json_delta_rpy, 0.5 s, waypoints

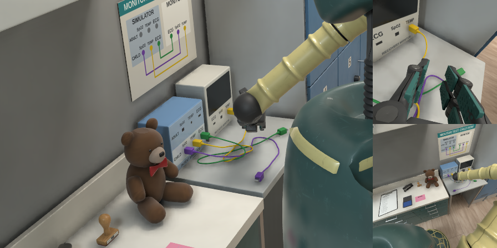R 871 -313 85, 64 -52 -57, -63 -78 0, 32. Base. Camera -629 703 905, 81 -42 -41, -50 -86 -10

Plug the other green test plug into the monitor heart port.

{"arm": {"position": {"x": 6.2, "y": -89.7, "z": -28.9}, "rotation": {"roll": -6.9, "pitch": -8.3, "yaw": -29.2}}}
